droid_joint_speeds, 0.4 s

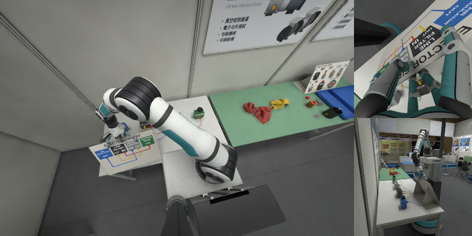R joints -52 49 87 15 55 42, 363 474 258, -27 -1 -96, 96 0 -27, 0, tips 0 -6 145, 89 -29 145, 5 7 145, -6 7 146, -89 -29 145. Torso joints 946. Base. Camera 8 176 1026, 50 -11 -86, -21 -98 0

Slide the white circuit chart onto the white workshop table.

[0.10, 0.26, -0.51, -0.06, 0.26, -0.01, 0.83, 0.000, 0.000, 0.000, 0.000, 0.000, 0.000, 0.000, 0.000, 0.000, -0.001, -0.001, -0.002, 0.000, 0.000, 0.000, 0.000, 0.000, 0.000, 0.000]
